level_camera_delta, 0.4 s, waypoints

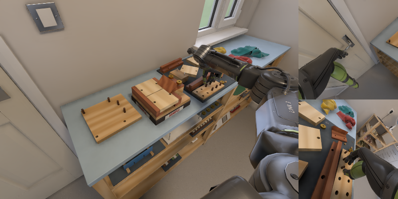R 333 453 633, 6 100 2, 89 -6 44, 20, tips 15 30 124, 24 64 125, 6 64 125, -10 40 66, -21 39 60. L -498 195 179, 0 100 0, 45 0 -89, 96, tips 15 12 123, 21 -106 124, 4 -106 125, -13 -107 122, -28 -104 102. Base. Camera 513, 0 69 73, 100 0 0

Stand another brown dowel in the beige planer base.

R500520499500499500501t500499500i500501500m500500500r500500500l500500500 L500500500500500500500 B500500500
